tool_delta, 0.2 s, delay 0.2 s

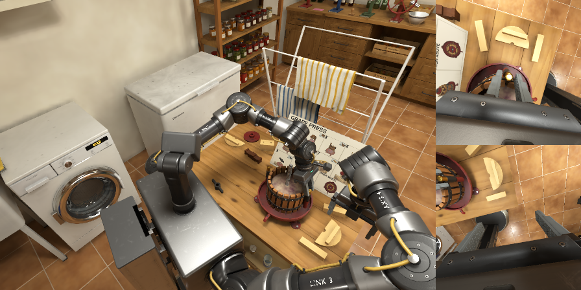R 365 724 401, 0 100 0, 70 0 -71, 110. L 323 854 622, 23 94 -24, -69 -1 -72, 27. Base. Camera 1825, -4 68 73, 100 6 0

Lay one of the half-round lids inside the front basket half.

R500500500 L502500490500500500507 B500500500
